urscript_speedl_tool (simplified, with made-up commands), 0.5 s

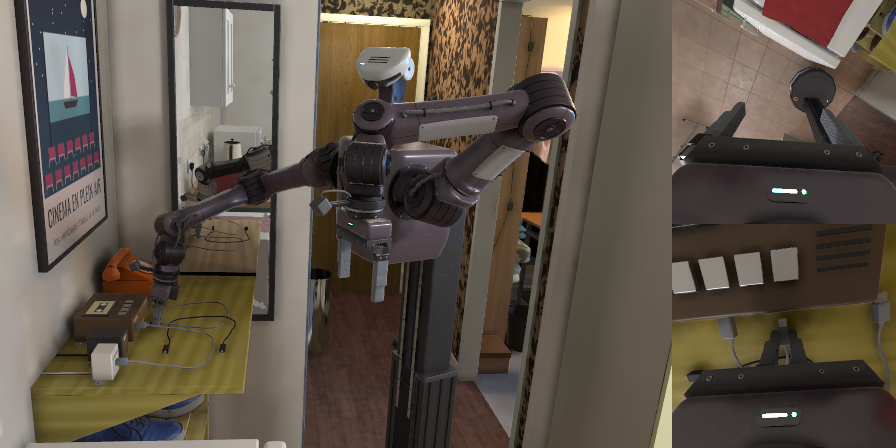R -475 714 1514, -21 98 -2, -8 0 100, 14. L 59 356 946, 0 100 0, -45 0 89, 110. Base. Camera 732, 1 26 97, 100 -5 0

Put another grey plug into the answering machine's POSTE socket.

right: speedl(in_tool([0.009, 0.062, -0.042, 0.00, 0.00, -0.02]), a=5)
right: rq_move(255)
left: speedl(in_tool([0.000, 0.000, 0.000, 0.00, 0.00, 0.00]), a=5)
left: rq_move(0)
set_base([0.000, 0.000, 0.000])
